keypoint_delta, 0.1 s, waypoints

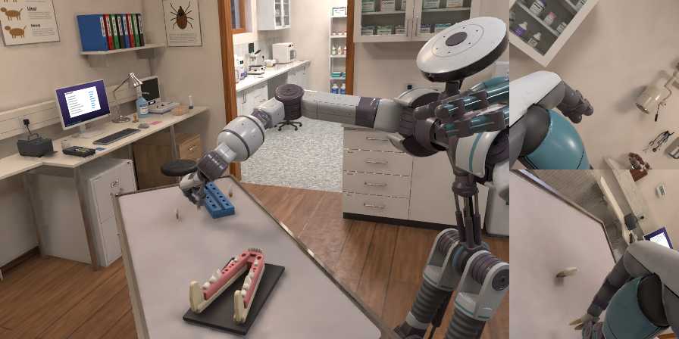R -252 663 1528, 11 88 45, -87 -13 48, 0, tips 21 45 152, 24 72 154, 9 54 84. L 250 141 595, -97 22 11, 15 17 97, 119, tips 21 14 152, 30 -130 154, 6 -130 154. Base. Camera 740, -2 33 94, 100 5 0

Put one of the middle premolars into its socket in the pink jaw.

R500498501500500500500500500t501508498i501492498m500500497 L500499500500502500501503499 B500500500
